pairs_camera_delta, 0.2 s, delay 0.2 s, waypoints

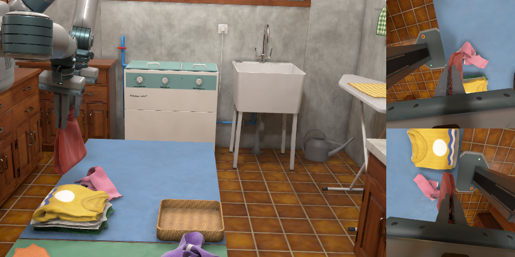R -420 -15 1416, -16 87 46, -98 -18 0, 8. L -414 -55 1542, -17 94 30, 98 18 1, 7. Base. Camera 1476, 3 -95 -30

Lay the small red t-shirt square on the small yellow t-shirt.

R: position x=+0 y=+0 z=+1 rotation rx=+0.0 ry=-0.2 rz=+0.0 grip=-3 | L: position x=+0 y=+0 z=+1 rotation rx=-0.1 ry=+0.2 rz=-0.2 grip=-1 | base forward=+0 left=-48 turn_left=-0.1
